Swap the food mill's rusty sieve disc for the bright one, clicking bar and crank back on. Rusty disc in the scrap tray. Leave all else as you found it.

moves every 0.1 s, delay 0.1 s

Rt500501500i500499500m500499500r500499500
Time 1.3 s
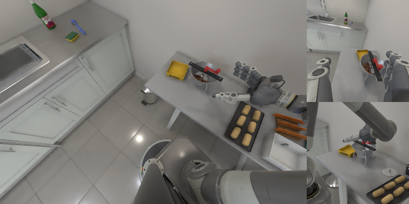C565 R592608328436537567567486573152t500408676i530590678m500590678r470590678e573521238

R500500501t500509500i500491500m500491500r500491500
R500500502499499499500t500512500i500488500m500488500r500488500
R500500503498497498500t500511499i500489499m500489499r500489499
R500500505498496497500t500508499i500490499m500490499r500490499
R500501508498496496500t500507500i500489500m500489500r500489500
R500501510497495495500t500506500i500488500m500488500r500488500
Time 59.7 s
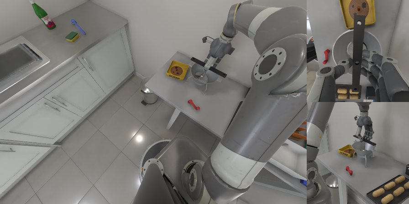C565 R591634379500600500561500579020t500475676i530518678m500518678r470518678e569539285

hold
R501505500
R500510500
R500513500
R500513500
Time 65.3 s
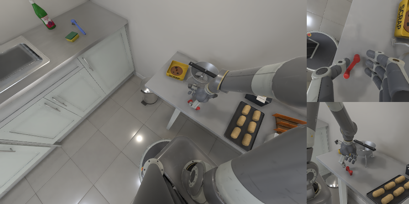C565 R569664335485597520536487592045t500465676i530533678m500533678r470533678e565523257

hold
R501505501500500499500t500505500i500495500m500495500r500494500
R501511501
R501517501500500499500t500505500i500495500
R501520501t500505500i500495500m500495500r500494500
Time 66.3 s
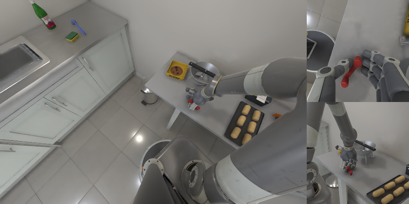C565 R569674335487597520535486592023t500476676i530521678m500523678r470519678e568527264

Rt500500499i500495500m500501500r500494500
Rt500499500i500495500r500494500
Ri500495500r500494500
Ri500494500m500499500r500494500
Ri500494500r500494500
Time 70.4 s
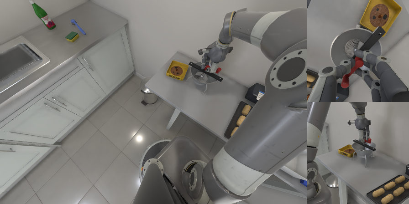C565 R590636377508599512500488599019t500482675i530500674m500524679r470502677e568533278

R500509500
R500509500t500514495m500482493
R500512500
R500514500
R500516500t500515494m500486496
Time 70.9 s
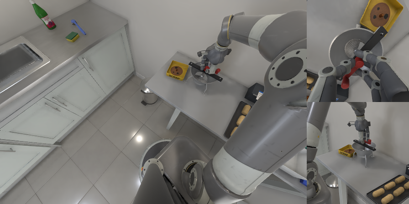C565 R590638378509599513500487599019t500482674i530500674m500525678r470502676e568534279

hold
hold
hold
R500509501
R500505501
R500500501
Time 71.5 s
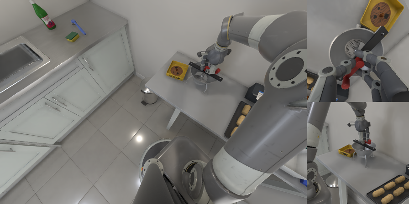C565 R590638377509599513500487599019t500483673i530500674m500526678r470503677e568534278

R500497501499500501500
R500497501
hold
hold
hold
Rt500511496m500488497r500494498
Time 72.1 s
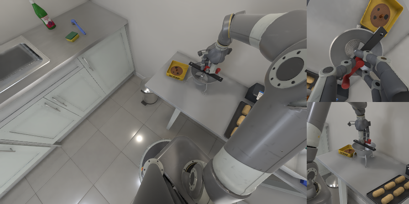C565 R590637377508599512500488599020t500483674i530500674m500526679r470503677e568534278

R500500501t500504499m500496499r500498499
Rt500499500i500501500m500501500r500501500
Rt500498500i500502500m500502500r500502500
Rt500497500i500504501m500503500r500503500
Rt500497500i500505501m500504500r500504500
R501500500t500495500i500511502m500500499r500509500
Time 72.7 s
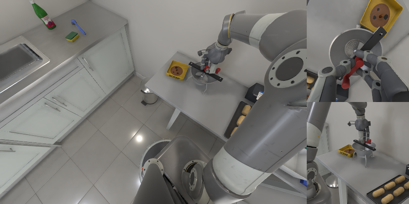C565 R590637377508599512500488599026t500480675i530503675m500529679r470506677e568534278

R501496500t500488500i500518502m500507499r500520500
R500490499t500481501i500526502m500514499r500519500
R499479499501500500500t500476501i500530502m500522500r500522501
R499470499502500499500i500525501r500522501
R500465496507500499500t500490500m500508499r500518500
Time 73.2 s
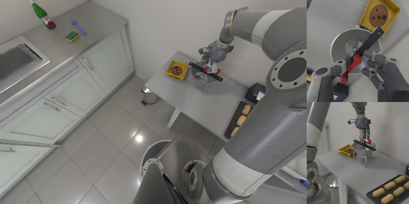C565 R590632377508599512500488599056t500463676i530529677m500542678r470527678e568533276

R499464495512499499500t500496500i500508500m500499499
R499465492514499498500m500495500r500505500
R499468493515500498500
R499471494516500498500
R499472494515499498500m500499500
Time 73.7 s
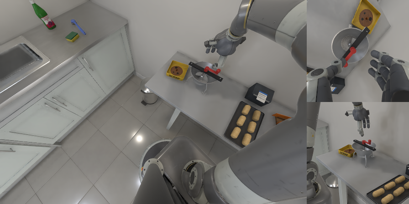C565 R590611375511592536498464593070t500453676i530545678m500546678r470545678e562522254

R499477494512500498500
R499485496508500499500
R499493499504500500500
R500498500501500500500
hold
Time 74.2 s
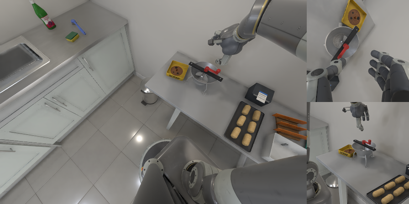C565 R589602373513585551497449586070t500453676i530545678m500546678r470545678e558519244

R500500500
hold
hold
hold
hold
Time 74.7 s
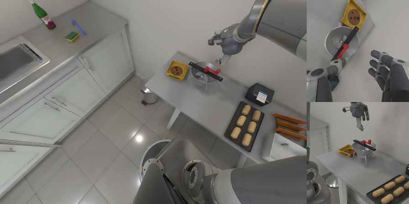C565 R589602373513585551497449586070t500453676i530545678m500546678r470545678e558519244

hold
hold
hold
hold
hold
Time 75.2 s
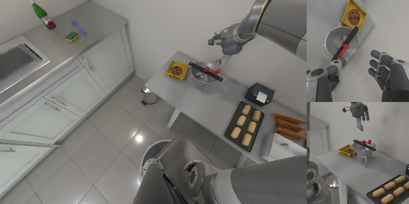C565 R589602373513585551497449586070t500453676i530545678m500546678r470545678e558519244

done
